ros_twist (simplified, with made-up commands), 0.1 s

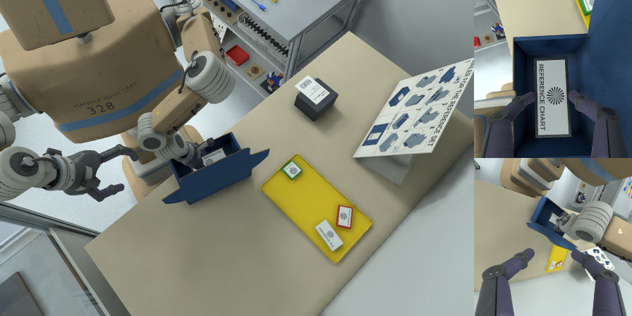R 377 -60 1229, -7 48 -87, -40 79 47, 60, tips 0 -39 146, 0 38 147. L 327 139 913, 3 38 -93, 100 -8 0, 52, tips 0 33 146, 0 -36 146. Base. Camera 693 50 1860, -32 18 -93, 51 86 -1

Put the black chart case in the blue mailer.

right_twist: {linear: {x: 0.000, y: 0.000, z: 0.000}, angular: {x: 0.00, y: 0.00, z: 0.00}}
right_gripper: {position: 0.060}
right_thumb: {thumb_x: 0.000, thumb_y: 0.000, thumb_z: 0.000}
right_index: {index_x: 0.000, index_y: 0.000, index_z: 0.000}
left_twist: {linear: {x: -0.007, y: 0.004, z: -0.194}, angular: {x: 0.00, y: 0.00, z: 0.00}}
left_gripper: {position: 0.037}
left_thumb: {thumb_x: 0.000, thumb_y: 0.000, thumb_z: 0.000}
left_index: {index_x: 0.000, index_y: 0.000, index_z: 0.000}
cmd_vel: {linear: {x: 0.000, y: 0.000}, angular: {z: 0.00}}
